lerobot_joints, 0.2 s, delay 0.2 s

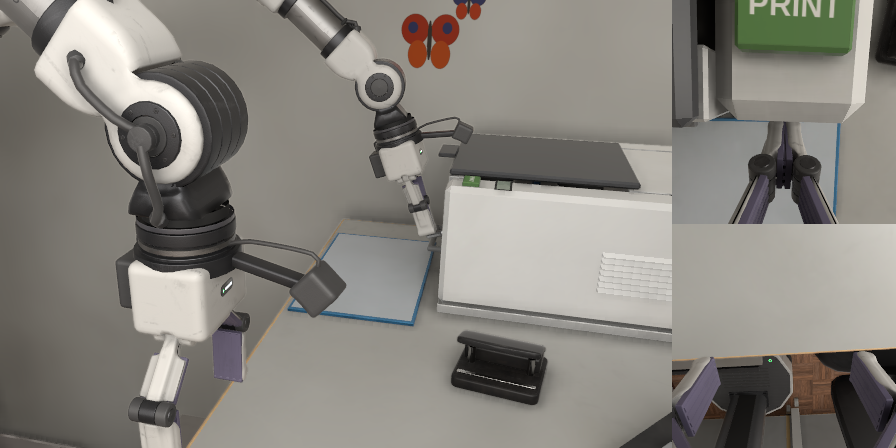R joints 117 0 68 0 -49 0, 680 -248 178, 0 0 -100, 0 -100 0, 96. L joints 109 8 60 1 -28 -9, 765 328 129, 34 0 -94, 0 -100 0, 0. Torso joints 742. Camera 881 -618 484, -24 90 -35, 96 26 1
{"right_j1.pos": 117.5, "right_j2.pos": 0.0, "right_j3.pos": 68.1, "right_j4.pos": -0.1, "right_j5.pos": -49.2, "right_j6.pos": 0.0, "right_grip.pos": 100, "left_j1.pos": 108.6, "left_j2.pos": 8.2, "left_j3.pos": 60.2, "left_j4.pos": 0.6, "left_j5.pos": -27.9, "left_j6.pos": -8.6, "left_grip.pos": 0, "t1.pos": 742.3}

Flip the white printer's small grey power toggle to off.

{"right_j1.pos": 117.7, "right_j2.pos": 0.0, "right_j3.pos": 68.4, "right_j4.pos": -0.1, "right_j5.pos": -49.1, "right_j6.pos": 0.0, "right_grip.pos": 100, "left_j1.pos": 112.4, "left_j2.pos": 9.2, "left_j3.pos": 65.8, "left_j4.pos": -0.6, "left_j5.pos": -26.2, "left_j6.pos": -8.6, "left_grip.pos": 42, "t1.pos": 742.4}
